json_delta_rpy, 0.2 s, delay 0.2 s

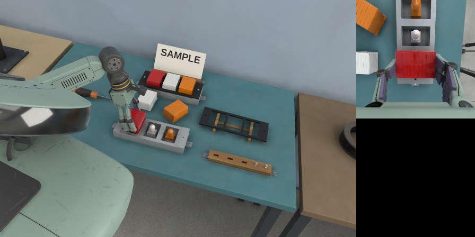R 645 83 63, 5 -29 -95, -98 -21 1, 79. Base. Camera -64 -344 894, 67 25 -70, 43 -90 10

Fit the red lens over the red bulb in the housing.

{"arm": {"position": {"x": -0.1, "y": -0.1, "z": -2.0}, "rotation": {"roll": -1.5, "pitch": -0.6, "yaw": 0.0}, "grip": 0.62}}
